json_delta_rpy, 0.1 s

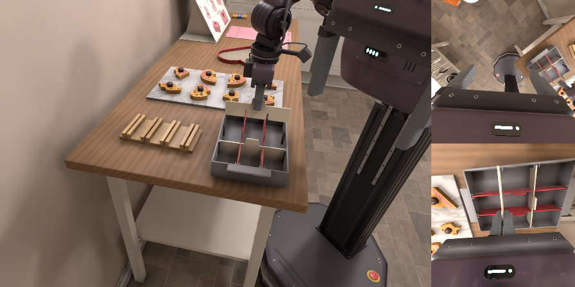R 335 -175 118, 0 0 -100, 67 74 0, 3. L 489 152 330, 0 0 -100, 0 -100 0, 110. Base. Camera 777 297 493, -44 -65 -63, -85 53 4

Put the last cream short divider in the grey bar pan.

{"right": {"position": {"x": -0.1, "y": 0.2, "z": -6.0}, "grip": 0.00}}
